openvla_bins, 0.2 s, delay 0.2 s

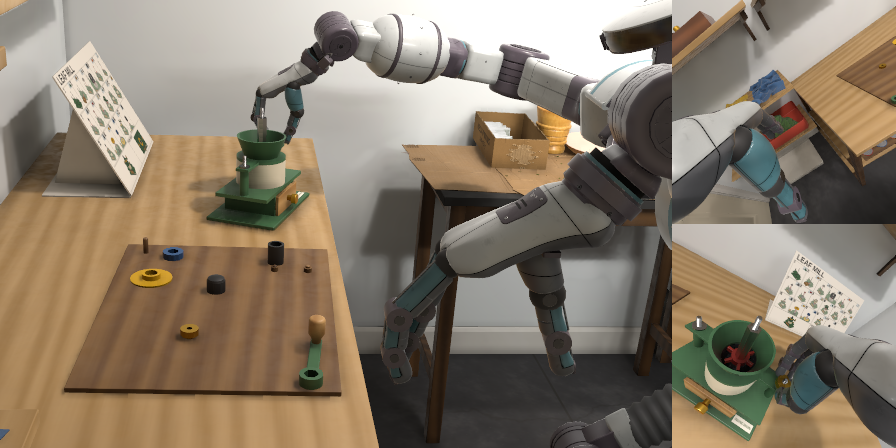R -128 -196 1892, -5 93 37, -98 -11 16, 16, tips 20 40 153, 34 77 154, 9 76 154. L 127 115 747, -5 93 37, 100 3 5, 119, tips 21 13 152, 30 -130 154, 6 -130 154. Base. Camera 665, 5 -93 -37

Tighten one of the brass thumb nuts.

128 128 128 126 149 137 3 128 123 130 128 130 129 128 130 129 128 128 128 128 128 128 255 128 128 128 128 128 128 128 128 128 128 128 128
